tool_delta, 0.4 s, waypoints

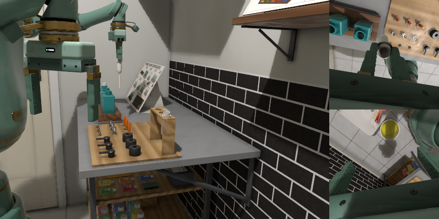R -178 118 460, -1 100 0, -96 0 29, 110. L -206 58 1228, 2 100 -1, 31 -1 -95, 23. Base. Camera 375, 1 23 97, 100 -3 0

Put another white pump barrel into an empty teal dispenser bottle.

R500500500500500500500 L454338503501500500477
